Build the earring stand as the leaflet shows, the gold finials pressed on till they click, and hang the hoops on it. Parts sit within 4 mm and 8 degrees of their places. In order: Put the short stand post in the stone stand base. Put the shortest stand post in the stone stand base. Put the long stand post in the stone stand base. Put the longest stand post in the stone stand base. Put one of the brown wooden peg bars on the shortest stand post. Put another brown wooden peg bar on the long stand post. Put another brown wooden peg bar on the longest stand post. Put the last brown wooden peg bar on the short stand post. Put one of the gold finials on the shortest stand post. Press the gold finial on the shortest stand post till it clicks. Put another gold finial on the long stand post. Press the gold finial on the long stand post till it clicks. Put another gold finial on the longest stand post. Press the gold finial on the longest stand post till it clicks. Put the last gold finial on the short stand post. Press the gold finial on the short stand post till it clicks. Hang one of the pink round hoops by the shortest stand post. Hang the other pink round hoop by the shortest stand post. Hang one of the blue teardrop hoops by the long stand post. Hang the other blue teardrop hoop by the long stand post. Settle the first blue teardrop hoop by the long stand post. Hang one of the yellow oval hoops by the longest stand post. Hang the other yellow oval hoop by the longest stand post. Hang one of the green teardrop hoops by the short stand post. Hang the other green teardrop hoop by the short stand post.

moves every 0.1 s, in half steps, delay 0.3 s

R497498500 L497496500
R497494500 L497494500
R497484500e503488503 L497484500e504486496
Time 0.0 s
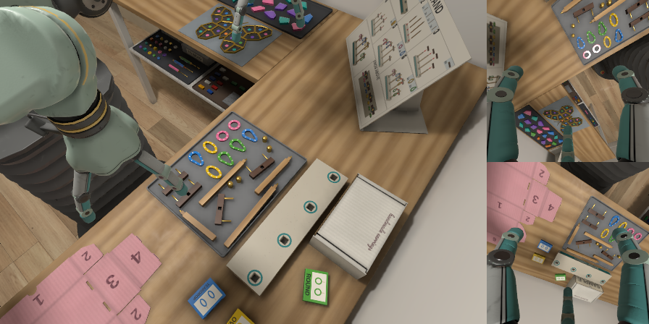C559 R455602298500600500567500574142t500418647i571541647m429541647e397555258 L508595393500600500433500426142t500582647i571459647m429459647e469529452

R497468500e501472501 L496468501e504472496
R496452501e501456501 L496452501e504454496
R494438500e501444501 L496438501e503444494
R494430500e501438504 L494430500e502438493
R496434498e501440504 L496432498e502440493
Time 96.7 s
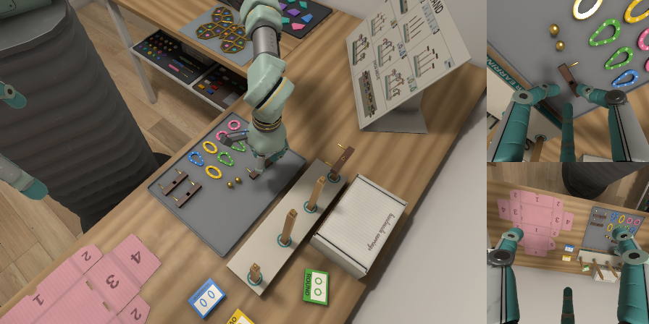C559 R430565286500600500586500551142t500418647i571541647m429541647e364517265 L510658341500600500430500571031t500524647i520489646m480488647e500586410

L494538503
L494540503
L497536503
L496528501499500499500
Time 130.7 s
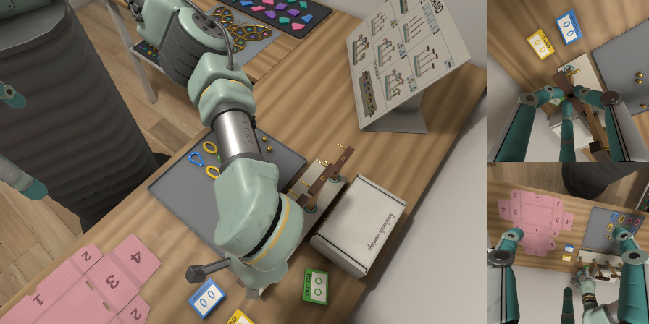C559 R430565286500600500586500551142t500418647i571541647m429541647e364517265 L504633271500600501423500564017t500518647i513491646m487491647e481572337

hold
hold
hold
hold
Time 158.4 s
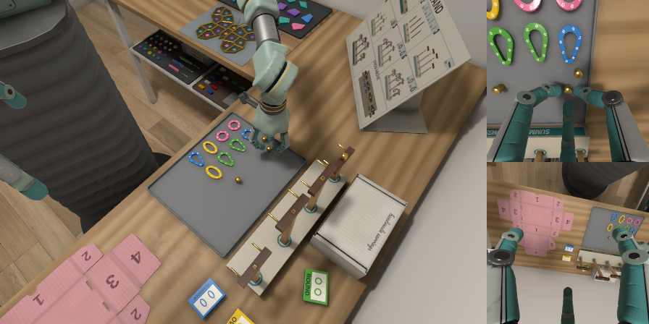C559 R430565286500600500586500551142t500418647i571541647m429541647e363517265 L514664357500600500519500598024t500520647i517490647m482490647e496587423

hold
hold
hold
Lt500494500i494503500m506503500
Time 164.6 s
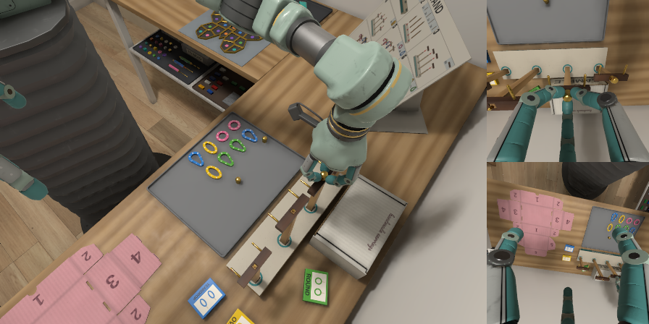C559 R430565286500600500586500551142t500418647i571541647m429541647e364517265 L537625312499600501520499598011t500513646i512493646m489493646e501574372

Lt500503500i504497500m496498500
L496496501t500498501i499500501m502501501
Lt500495501i496502501m504503502
hold
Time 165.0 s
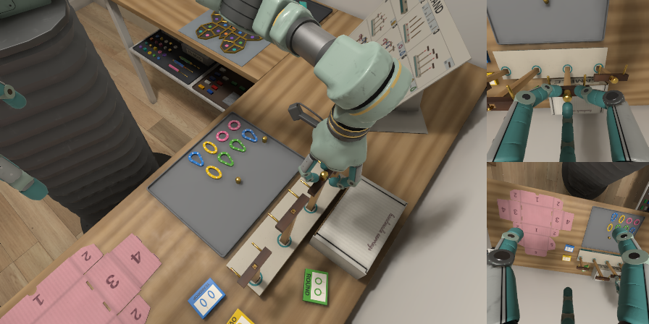C559 R430565286500600500586500551142t500418647i571541647m429541647e364517265 L537625312499600501520499598028t500522646i519490646m481488645e501574372

hold
hold
hold
L496484501
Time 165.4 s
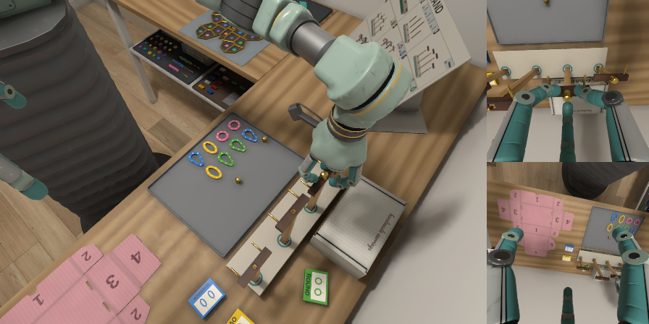C559 R430565286500600500586500551142t500418647i571541647m429541647e364517265 L537625312499600501520499598024t500519646i518490647m482489647e501574372

L496474501499500499500
L496464501
L494464503497500497500
L494472503
hold
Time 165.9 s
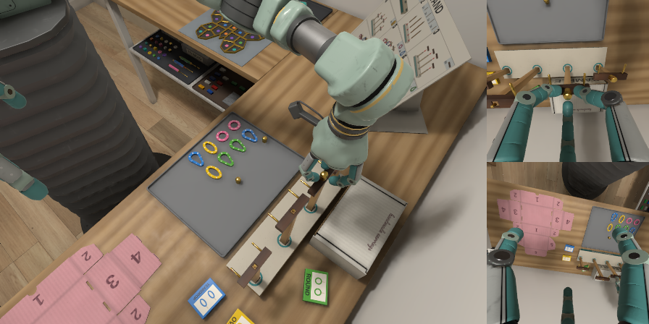C559 R430565286500600500586500551142t500418647i571541647m429541647e364517265 L537623312499600501520499598023t500519646i517490647m483490647e502573372

hold
hold
hold
Lt500495500i496502500m505503500
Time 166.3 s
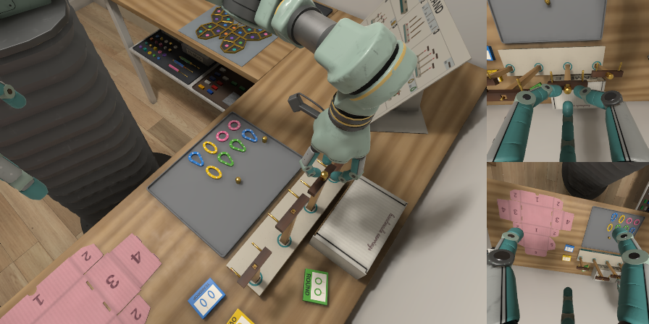C559 R430565286500600500586500551142t500418647i571541647m429541647e364517265 L537620312500600500520500598023t500519646i517490647m483490647e503572374

hold
Lt500495500i496502500m505503500
Lt500495500i495503500m505503499
Lt500495500m505503499
Lt500495500i495503500m505503500
Lt500495500i495503500m504503500
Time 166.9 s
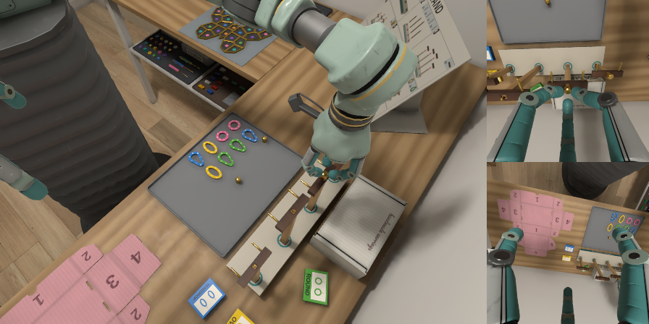C559 R430565286500600500586500551142t500418647i571541647m429541647e364517265 L537620312500600500520500598013t500514646i513492647m488493647e503571374

Lt500495500i495503500m504503500
Lt500495500i495503500m504502500
Lt500497498i495503497m505503497
L496498501t500495497i493504496m507504496
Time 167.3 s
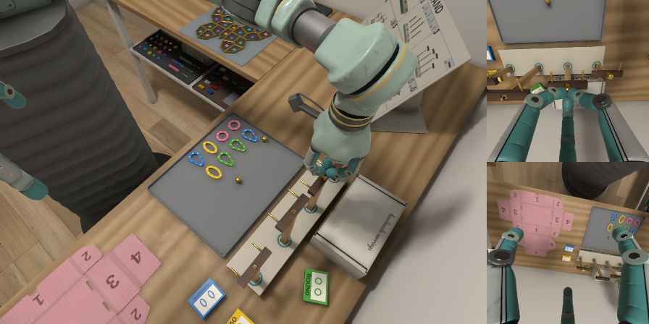C559 R430565286500600500586500551142t500418647i571541647m429541647e364517265 L537620312500600500520500598001t500508647i508495647m493496647e503572374

L496502501t500494497m507505496
L496506501t500494498
L494508503
L496510504
L494510505
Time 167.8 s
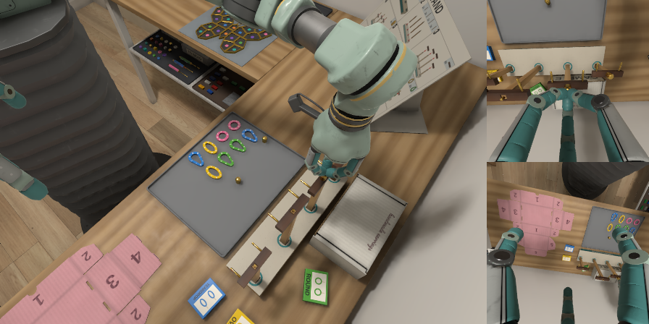C559 R430565286500600500586500551142t500418647i571541647m429541647e364517265 L537620312500600500520500598000t500507647i507496647m494496647e503572374

L494512505t500492496i491506495m510506494
L493516507
L493520507
L494522508
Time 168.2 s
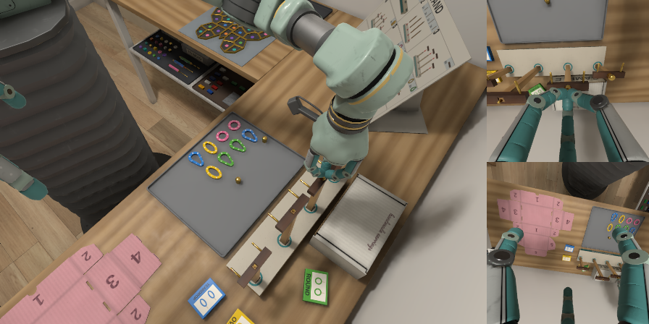C559 R430565286500600500586500551142t500418647i571541647m429541647e364517265 L537621312500600500520500598000t500507647i507496647m494496648e502573374

L495526507
L494530508
L493534507
L492538510504502502500
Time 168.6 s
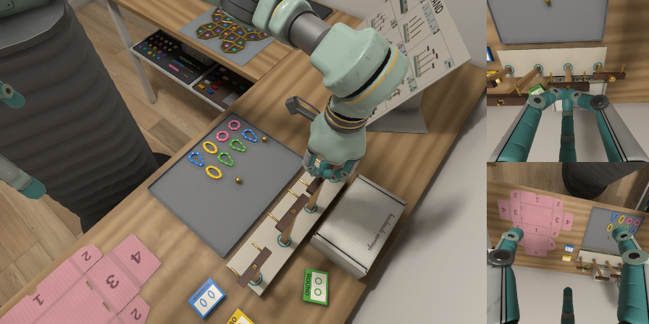C559 R429565286500600500586500551142t500418647i571541647m429541647e364517265 L536622313501600499520501598000t500506647i507496647m494496647e502573375

L501500499501500501500
hold
L503500497501500501500
hold
